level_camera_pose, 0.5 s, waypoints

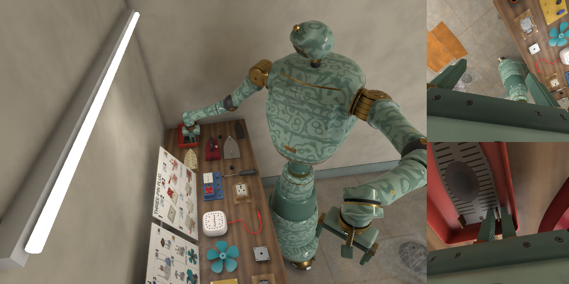R -259 1165 1275, 0 100 1, 100 0 6, 13. L 270 723 323, 0 100 0, -75 0 67, 110. Base. Camera 2037, -7 68 73, 99 11 0
R435791569500600501600500506013 L567681331500600500425500567110 B500500500

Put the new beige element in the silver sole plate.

R436781565500600501600500506019 L568681331
